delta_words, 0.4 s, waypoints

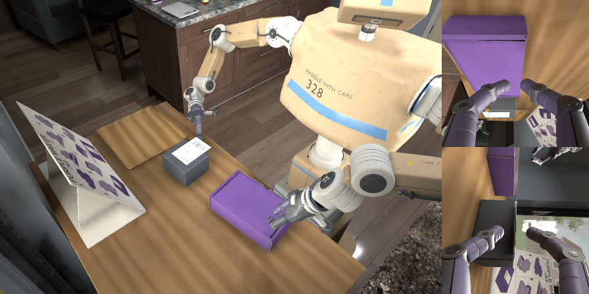R -73 756 817, 15 0 -99, 0 -100 0, 28, tips 0 -23 146, 0 21 146. L 140 680 433, -39 87 31, -61 0 -79, 12, tips 0 14 146, 0 -14 146. Base. Camera 830, 0 71 71, 100 -1 0

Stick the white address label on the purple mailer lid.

R right 4 up 1 near 33 cw 1 open 1t500501500i500500500 L near 1 open 1t500500500i500500500 B500500500
